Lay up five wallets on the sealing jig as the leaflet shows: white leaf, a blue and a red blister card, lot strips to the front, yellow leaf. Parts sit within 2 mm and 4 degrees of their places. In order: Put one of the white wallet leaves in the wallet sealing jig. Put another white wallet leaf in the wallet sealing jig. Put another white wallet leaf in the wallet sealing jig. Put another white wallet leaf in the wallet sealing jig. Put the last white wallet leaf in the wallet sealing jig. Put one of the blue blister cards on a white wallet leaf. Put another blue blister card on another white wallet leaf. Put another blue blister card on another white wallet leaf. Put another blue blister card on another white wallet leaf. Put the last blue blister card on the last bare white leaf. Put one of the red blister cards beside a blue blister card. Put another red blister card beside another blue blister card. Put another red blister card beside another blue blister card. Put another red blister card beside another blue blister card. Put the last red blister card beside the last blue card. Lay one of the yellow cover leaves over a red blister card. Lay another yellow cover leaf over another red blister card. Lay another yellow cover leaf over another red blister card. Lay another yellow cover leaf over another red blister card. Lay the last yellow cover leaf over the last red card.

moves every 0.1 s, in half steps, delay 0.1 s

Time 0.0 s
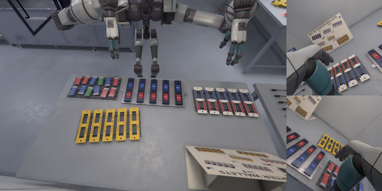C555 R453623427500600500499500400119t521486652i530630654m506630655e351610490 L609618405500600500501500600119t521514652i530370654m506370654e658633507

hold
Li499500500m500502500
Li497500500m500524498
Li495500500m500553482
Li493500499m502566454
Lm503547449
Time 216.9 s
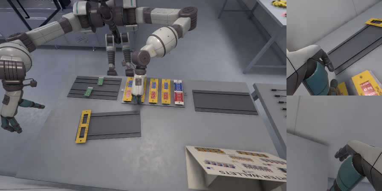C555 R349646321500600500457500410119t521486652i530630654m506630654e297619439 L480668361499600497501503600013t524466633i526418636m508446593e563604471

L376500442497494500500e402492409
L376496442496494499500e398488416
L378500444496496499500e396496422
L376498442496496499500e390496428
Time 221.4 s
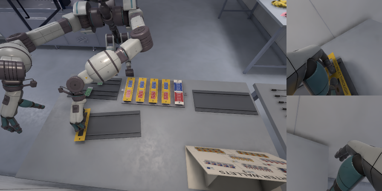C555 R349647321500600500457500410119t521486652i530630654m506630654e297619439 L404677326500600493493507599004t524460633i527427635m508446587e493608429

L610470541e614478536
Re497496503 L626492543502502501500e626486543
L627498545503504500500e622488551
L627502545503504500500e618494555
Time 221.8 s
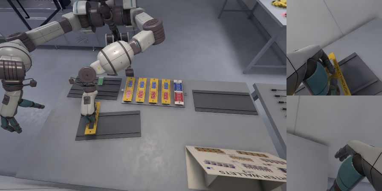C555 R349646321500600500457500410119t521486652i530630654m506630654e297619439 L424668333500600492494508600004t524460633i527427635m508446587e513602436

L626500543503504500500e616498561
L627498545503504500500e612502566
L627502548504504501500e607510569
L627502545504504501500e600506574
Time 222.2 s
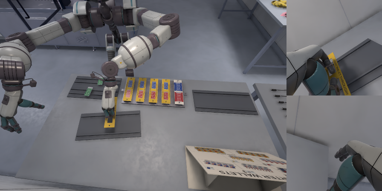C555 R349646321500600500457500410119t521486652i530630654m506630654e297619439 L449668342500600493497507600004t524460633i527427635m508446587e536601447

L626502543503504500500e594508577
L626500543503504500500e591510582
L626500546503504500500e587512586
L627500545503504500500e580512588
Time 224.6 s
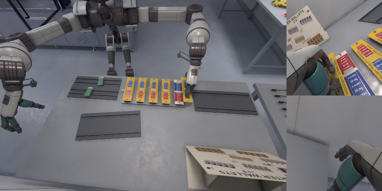C555 R349647321500600500457500410119t521486652i530630654m506630654e297619439 L563673383500600497509503600004t524460633i527427635m508446587e589620523

L436510501501502498500
L449514501501502498500
L472516502
L490516502502502501500
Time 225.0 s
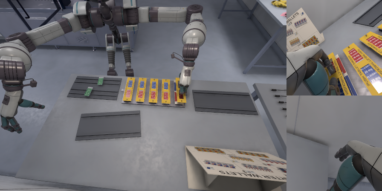C555 R349647321500600500457500410119t521486652i530630654m506630654e297619439 L553674384501600497510502599004t524460633i527427635m508446587e589620521

L500512500
L501510498e497494500
L500508500
L500508500
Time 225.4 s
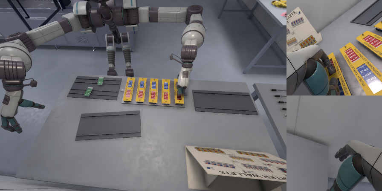C555 R349647321500600500457500410119t521486652i530630654m506630654e297619439 L552677384501600498511502599004t524460633i527427635m508446587e589620520

L500508500
L500508500i500501500
Lt500499500
Lt500501500i500499500
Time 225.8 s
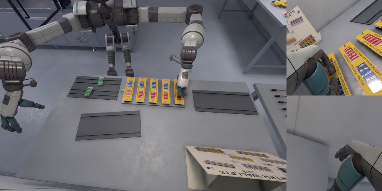C555 R349647321500600500457500410119t521486652i530630654m506630654e297619439 L552679384501600498511502599004t524460633i527427635m508446587e589620520

hold
L500500500t500502500i500498500
Lt500502500
Lt500504500i499496500
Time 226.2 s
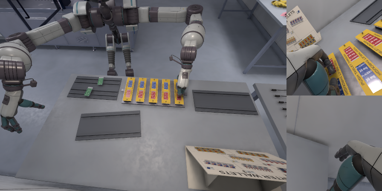C555 R349647321500600500457500410119t521486652i530630654m506630654e297619439 L552679384501600498511502599005t524461633i527426635m508446587e589620520

Lt500505500i499492500m500500502
Lt500503500i499494500m500500503
Lt500501500m500500504
Lm500500503
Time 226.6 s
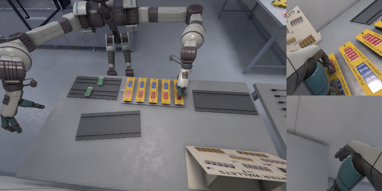C555 R349647321500600500457500410119t521486652i530630654m506630654e297619439 L552679384501600498511502599013t524466633i526419635m508446589e589620520

Lt500499500
hold
Lm500499501
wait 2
L500474500
L499444504
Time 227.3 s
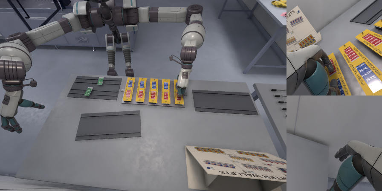C555 R349647321500600500457500410119t521486652i530630654m506630654e297619439 L552679384501600498511502599013t524465633i526419635m508445593e589620520

L494408519
L492390538
L488380558
L485382574
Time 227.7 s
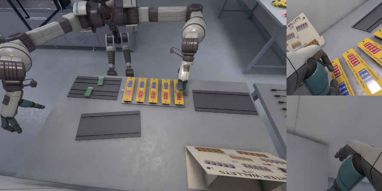C555 R349647321500600500457500410119t521486652i530630654m506630654e297619439 L551663387501600498511502599013t524465633i526418635m508445593e589618523

L484384581
L483384582
L481384581502500501500e505506528
L483386582
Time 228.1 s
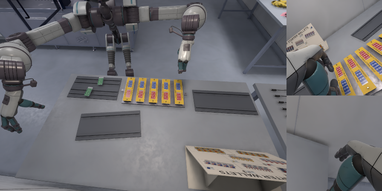C555 R349647321500600500457500410119t521486652i530630654m506630654e297619439 L548640403501600497511503599013t524465633i526418635m508445593e591618533

L484390581
L485392576
L487412562
L488434545e501494493
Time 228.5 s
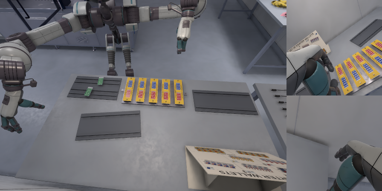C555 R349647321500600500457500410119t521486652i530630654m506630654e297619439 L545618419501600496511504599013t524465633i526418635m508445593e591619537

L493466523e499498489
L498490509e501504493
Le500502494
hold
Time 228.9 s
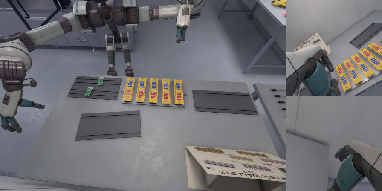C555 R349647321500600500457500410119t521486652i530630654m506630654e297619439 L543609425501600497511503599013t524465633i526418635m508445593e591618537

hold
hold
hold
hold
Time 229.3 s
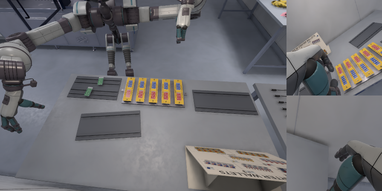C555 R349647321500600500457500410119t521486652i530630654m506630654e297619439 L543609425501600498511502599013t524465633i526418635m508445593e591618536

hold
hold
hold
hold
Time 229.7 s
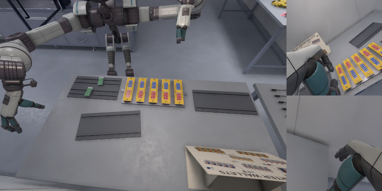C555 R349647321500600500457500410119t521486652i530630654m506630654e297619439 L543609425501600498511502599013t524465633i526418635m508445593e591618536

done
